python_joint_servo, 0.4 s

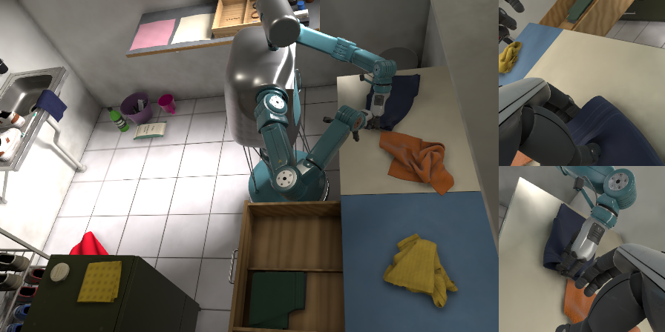R joints 63 78 -38 132 97 -68 -7, 408 -247 961, 1 0 -100, 54 84 0, 51, tips 15 14 125, 21 79 125, 4 80 125. L joints 69 0 -58 78 71 -82 -39, 471 -96 836, 1 5 -100, 21 98 5, 19, tips 16 -32 123, 21 -65 125, 4 -68 125. Torso joints 217. Base. Camera 355 -1178 2121, -25 55 -79, 97 10 -24
right.servo_j([1.098, 1.363, -0.662, 2.301, 1.700, -1.187, -0.119])
right.gripper.move(0.051)
right.move_thumb(0.015, 0.014, 0.125)
right.move_index(0.021, 0.079, 0.125)
right.move_middle(0.004, 0.080, 0.125)
left.servo_j([1.210, 0.006, -1.013, 1.363, 1.235, -1.438, -0.681])
left.gripper.move(0.019)
left.move_thumb(0.016, -0.032, 0.123)
left.move_index(0.021, -0.065, 0.125)
left.move_middle(0.004, -0.068, 0.125)
torso.move(0.217)
base.move(0.000, 0.000, 0.000)

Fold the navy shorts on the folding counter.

right.servo_j([1.099, 1.361, -0.662, 2.300, 1.700, -1.190, -0.118])
left.servo_j([1.207, 0.014, -1.012, 1.362, 1.237, -1.439, -0.689])
left.gripper.move(0.027)
left.move_thumb(0.015, -0.024, 0.125)
left.move_index(0.022, -0.067, 0.125)
left.move_middle(0.004, -0.065, 0.125)
